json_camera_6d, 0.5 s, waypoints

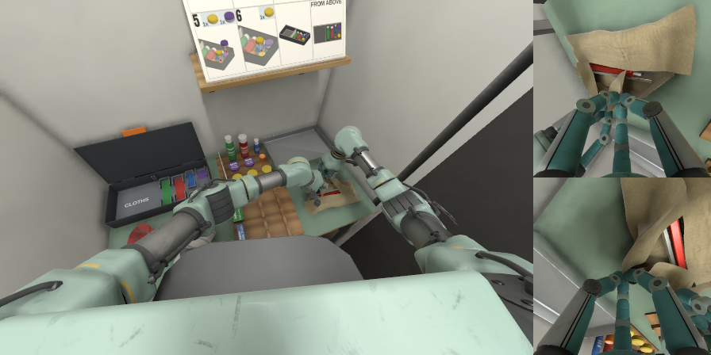R 263 -24 837, -5 45 89, -68 64 -36, 0, tips 0 -4 148, 10 7 148, -5 5 148. L 218 37 788, 50 24 83, -62 77 15, 3, tips 0 5 149, 10 -6 148, -9 -7 148. Base. Head -5 55. Camera 1532, 0 -57 -82
{"right": {"position": [0.263, -0.024, 0.837], "rotation": [0.734, 0.622, -0.274, -0.678, 0.640, -0.362], "gripper": 0.000, "thumb": [0.000, -0.004, 0.148], "index": [0.010, 0.007, 0.148], "middle": [-0.005, 0.005, 0.148]}, "left": {"position": [0.218, 0.037, 0.788], "rotation": [0.607, 0.592, -0.530, -0.619, 0.770, 0.152], "gripper": 0.003, "thumb": [0.000, 0.005, 0.149], "index": [0.010, -0.006, 0.148], "middle": [-0.009, -0.007, 0.148]}, "base": [0.000, 0.000, 0.000], "head": [-0.087, 0.959]}

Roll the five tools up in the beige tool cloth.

{"right": {"position": [0.263, -0.024, 0.837], "rotation": [0.734, 0.622, -0.274, -0.678, 0.640, -0.363], "gripper": 0.032, "thumb": [0.000, 0.022, 0.132], "index": [-0.020, -0.012, 0.125], "middle": [0.024, -0.014, 0.124]}, "left": {"position": [0.218, 0.038, 0.787], "rotation": [0.606, 0.592, -0.531, -0.619, 0.770, 0.152], "gripper": 0.029, "thumb": [0.000, -0.021, 0.132], "index": [-0.020, 0.012, 0.124], "middle": [0.021, 0.012, 0.124]}, "base": [0.000, 0.000, 0.001], "head": [-0.088, 0.958]}
